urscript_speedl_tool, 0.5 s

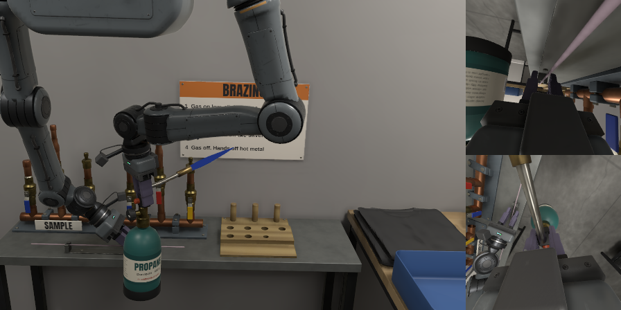R -214 476 1052, 10 99 7, 58 0 -81, 24. L -272 686 1176, 73 68 0, 0 0 100, 24. Base. Camera 1472, 1 32 95, 100 -3 0

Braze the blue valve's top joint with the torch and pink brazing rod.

speedl(in_tool([0.000, 0.000, 0.000, 0.00, 0.00, 0.00]), a=5) # right
rq_move(254) # right
speedl(in_tool([-0.001, -0.001, 0.001, 0.00, 0.01, 0.00]), a=5) # left
rq_move(255) # left
set_base([0.000, 0.000, 0.000])
